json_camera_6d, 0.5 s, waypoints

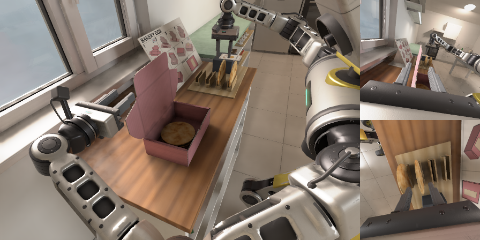R 204 -308 935, 6 78 62, -91 -22 36, 42. L -148 -60 508, 40 -59 70, 91 20 -35, 43. Base. Camera 525, -5 -78 -63
{"right": {"position": [0.204, -0.308, 0.935], "rotation": [-0.421, 0.583, -0.695, -0.905, -0.223, 0.362], "gripper": 0.042}, "left": {"position": [-0.148, -0.060, 0.508], "rotation": [-0.068, -0.781, -0.621, 0.914, 0.200, -0.352], "gripper": 0.043}, "base": [0.000, 0.000, 0.000]}

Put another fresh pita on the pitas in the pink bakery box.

{"right": {"position": [0.207, -0.273, 0.962], "rotation": [-0.428, 0.585, -0.689, -0.903, -0.247, 0.351], "gripper": 0.042}, "left": {"position": [-0.148, -0.060, 0.508], "rotation": [-0.068, -0.781, -0.621, 0.914, 0.200, -0.352], "gripper": 0.043}, "base": [0.000, 0.000, 0.000]}
